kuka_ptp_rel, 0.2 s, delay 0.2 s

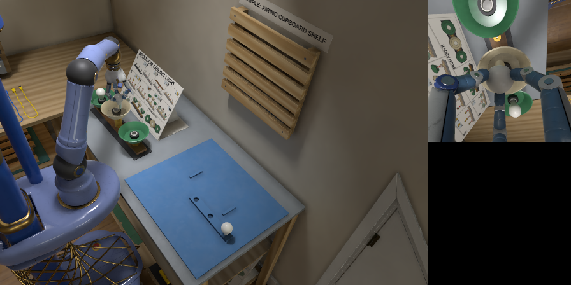R joints -18 19 33 93 -11 71 -86, 382 312 240, 0 -1 -100, -76 65 -1, 34, tips 0 -25 146, 22 13 146, -21 12 146. Torso joints 516. Base. Camera -50 -908 1200, 46 54 -70, 81 -58 8

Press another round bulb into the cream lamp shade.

PTP_REL {A1 -0.81, A2 1.19, A3 -0.15, A4 0.03, A5 -0.70, A6 -1.00, A7 0.92}
GRIP(19.7)
